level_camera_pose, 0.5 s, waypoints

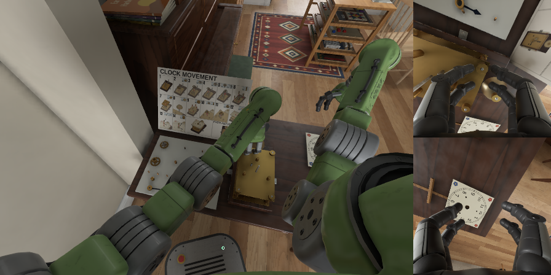R 484 539 473, 0 100 0, -21 0 98, 69, tips 18 -43 146, 18 43 147, -18 43 147, -18 -43 147. L 170 628 388, 0 100 0, -11 0 99, 28, tips 19 22 147, 18 -22 147, -18 -21 146, -18 21 146. Base. Camera 743, 0 82 57, 100 0 0
R621635368500600500479500598069t500500500i500500500m500500500r500500500 L542657347500600500489500599028t500500500i500500500m500500500r500500500 B500500500

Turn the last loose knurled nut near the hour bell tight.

L540657351500600500406500533028m500499501r500502501
